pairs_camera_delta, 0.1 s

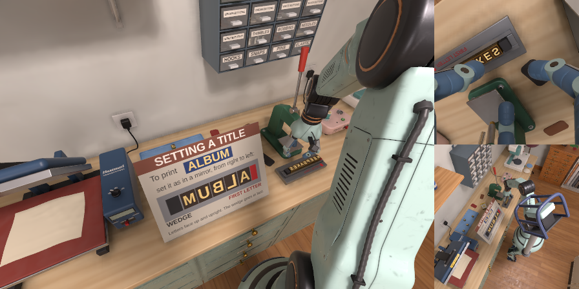R 286 23 712, 0 67 74, -82 -43 39, 49, tips 0 -33 147, 28 16 147, -28 16 147. Base. Head -25 47. Camera 1570, 0 -68 -74

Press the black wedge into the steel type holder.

position x=+0 y=-2 z=-2 rotation rx=-0.2 ry=-0.1 rz=+0.0 grip=+1 thumb thumb_x=+0 thumb_y=-1 thumb_z=+0 index index_x=+0 index_y=+0 index_z=+0 middle middle_x=+0 middle_y=+0 middle_z=+0
